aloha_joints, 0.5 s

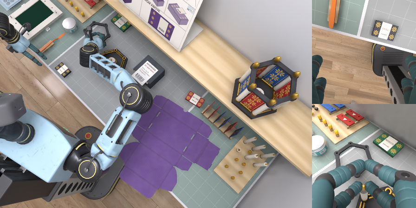R joints 106 10 -110 95 -129 46 -12, 560 122 158, 66 42 -62, 54 -84 0, 0, tips 19 -6 130, 19 8 130, -19 8 131, -19 -10 132. L joints 5 92 15 133 -75 103 -45, 326 323 189, 0 0 -100, 0 -100 0, 112, tips 19 66 131, 19 -66 131, -19 -66 131, -19 66 131. Torso joints 628. Base. Camera 162 -431 1154, 24 14 -96, 50 -87 0
[0.089, 1.602, 0.261, 2.321, -1.305, 1.802, -0.787, 1.00, 0.019, 0.066, 0.131, 0.019, -0.066, 0.131, -0.019, -0.066, 0.131, -0.019, 0.066, 0.131, 1.849, 0.168, -1.916, 1.662, -2.251, 0.807, -0.214, 0.00, 0.019, -0.006, 0.130, 0.019, 0.008, 0.130, -0.019, 0.008, 0.131, -0.019, -0.010, 0.132, 0.628, 0.000, 0.000, 0.000]

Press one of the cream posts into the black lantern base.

[0.077, 1.625, 0.257, 2.309, -1.299, 1.780, -0.798, 1.00, 0.019, 0.066, 0.131, 0.019, -0.066, 0.131, -0.019, -0.066, 0.131, -0.019, 0.066, 0.131, 1.811, 0.156, -1.932, 1.638, -2.292, 0.792, -0.200, 0.00, 0.019, -0.003, 0.129, 0.019, 0.004, 0.129, -0.019, 0.002, 0.129, -0.019, -0.003, 0.128, 0.627, 0.000, 0.000, 0.000]
